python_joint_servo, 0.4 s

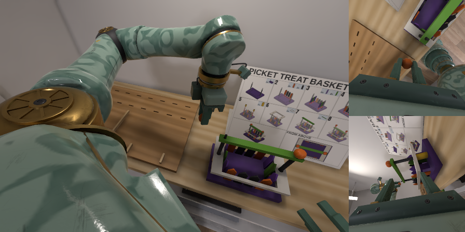R joints 19 40 -38 102 -58 40 -16, 447 -73 930, 32 95 0, -1 0 -100, 70. L joints 89 63 -72 130 -130 127 -10, 364 259 1044, -2 1 -100, -54 -84 0, 26. Torso joints 333. Base. Head 54 47. Camera 115 65 1370, 40 55 -73, 81 -59 0
right.servo_j([0.333, 0.689, -0.663, 1.781, -1.007, 0.700, -0.271])
right.gripper.move(0.070)
left.servo_j([1.548, 1.095, -1.254, 2.273, -2.272, 2.215, -0.177])
left.gripper.move(0.026)
torso.move(0.333)
base.move(0.000, 0.000, 0.000)
head.move(0.938, 0.816)

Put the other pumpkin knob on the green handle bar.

left.servo_j([1.583, 0.851, -1.278, 2.150, -2.314, 2.249, -0.069])
left.gripper.move(0.000)
